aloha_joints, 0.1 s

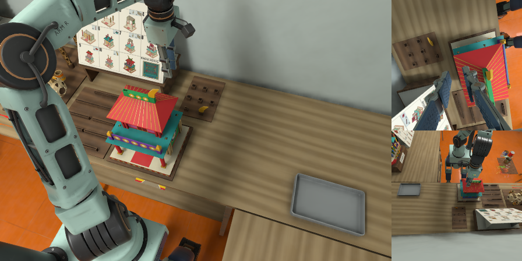R joints -45 28 -59 87 24 79 75, 519 31 1162, 0 0 -100, -100 1 0, 26. Torso joints 396. Base. Camera -15 -245 1745, 50 19 -85, 31 -95 -3
[-0.792, 0.481, -1.025, 1.525, 0.415, 1.371, 1.312, 0.19, 0.396, 0.000, 0.000, 0.000]

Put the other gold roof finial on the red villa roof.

[-0.661, 0.597, -0.956, 1.496, 0.498, 1.299, 1.233, 0.19, 0.396, 0.000, 0.000, 0.000]
